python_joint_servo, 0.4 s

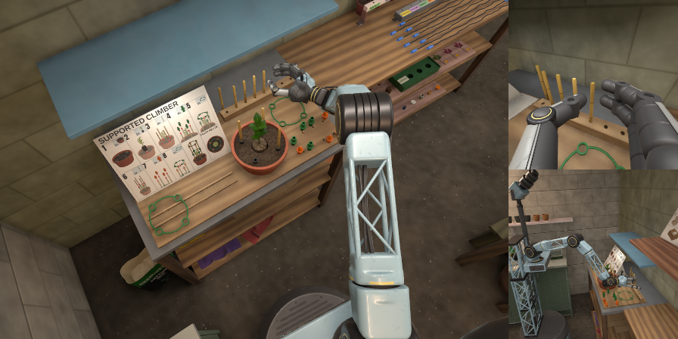R joints 25 69 -6 75 -63 -64 125, 995 -257 1017, 88 43 -20, 44 -90 0, 22, tips 0 -24 176, 30 22 178, 0 22 178, -30 124 158. Torso joints 638. Base. Camera 209 182 2051, 40 -16 -90, -44 -90 -3
arm.servo_j([0.435, 1.202, -0.103, 1.314, -1.101, -1.110, 2.186])
arm.gripper.move(0.022)
arm.move_thumb(0.000, -0.024, 0.176)
arm.move_index(0.030, 0.022, 0.178)
arm.move_middle(0.000, 0.022, 0.178)
arm.move_ring(-0.030, 0.124, 0.158)
torso.move(0.638)
base.move(0.000, 0.000, 0.000)

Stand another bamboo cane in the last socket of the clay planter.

arm.servo_j([0.410, 1.236, -0.091, 1.247, -1.091, -1.069, 2.209])
arm.gripper.move(0.023)
arm.move_index(0.030, 0.021, 0.179)
arm.move_ring(-0.030, 0.125, 0.157)
